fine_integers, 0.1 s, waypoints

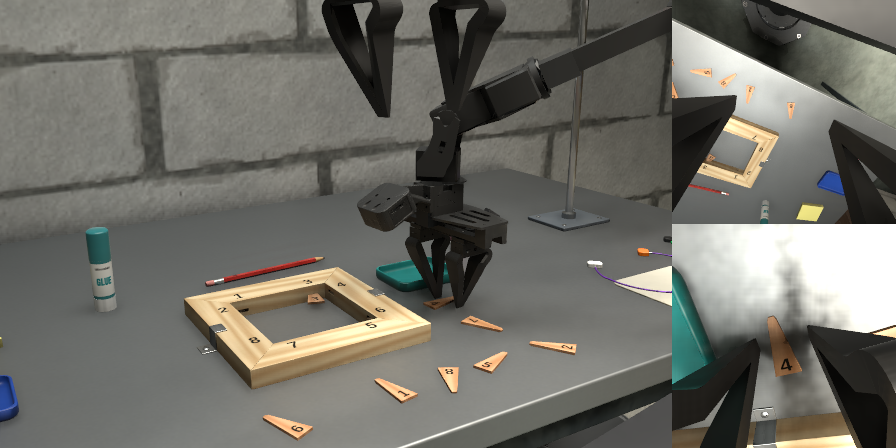R 477 -177 12, 0 -1 -100, -100 6 0, 35. L 288 57 275, -5 3 -100, -4 100 4, 66. Camera -74 403 333, 76 -58 -28, -61 -79 -2
47732,-17691,1218,21544,-22764,12,3481,28796,5688,27502,610,-30901,-540,6600

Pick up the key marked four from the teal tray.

47903,-17709,1212,21568,-22689,1,632,28808,5719,27523,604,-30888,-564,6600
